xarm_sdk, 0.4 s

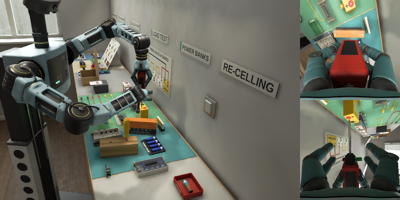R 495 148 248, 0 91 -41, -100 0 0, 72, tips 19 -44 131, 19 44 131, -19 44 131, -19 -44 131. L 495 166 314, 2 1 -100, 100 1 2, 35, tips 19 24 130, 19 -27 131, -19 -25 131, -19 23 130. Base. Camera 626 -1009 762, -6 90 -42, 100 8 3
right.set_servo_cartesian([495.3, 148.3, 248.2, 179.7, 65.9, -90.1])
right.set_gripper_position(547)
right.move_thumb(18.9, -44.1, 131.3)
right.move_index(18.6, 44.0, 131.1)
right.move_middle(-18.6, 43.6, 131.1)
right.move_ring(-18.6, -44.0, 130.9)
left.set_servo_cartesian([494.9, 166.3, 314.0, 179.1, -0.5, 90.4])
left.set_gripper_position(264)
left.move_thumb(19.0, 24.2, 130.1)
left.move_index(18.6, -26.6, 131.1)
left.move_middle(-18.6, -24.8, 130.7)
left.move_ring(-18.6, 22.7, 130.3)
base.move(0.0, 0.0, 0.0)

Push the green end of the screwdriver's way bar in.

right.set_servo_cartesian([513.7, 152.4, 248.7, 179.8, 65.9, -90.0])
right.set_gripper_position(549)
right.move_thumb(18.9, -44.3, 131.3)
right.move_index(18.6, 43.7, 130.9)
right.move_middle(-18.6, 43.9, 131.1)
right.move_ring(-18.6, -43.7, 130.7)
left.set_servo_cartesian([495.0, 165.7, 315.3, 179.1, -0.6, 90.3])
left.set_gripper_position(150)
left.move_thumb(18.4, -8.4, 114.3)
left.move_index(18.6, 22.3, 100.1)
left.move_middle(-18.6, 21.1, 101.7)
left.move_ring(-18.6, -20.8, 102.5)
base.move(0.1, 0.3, 0.0)
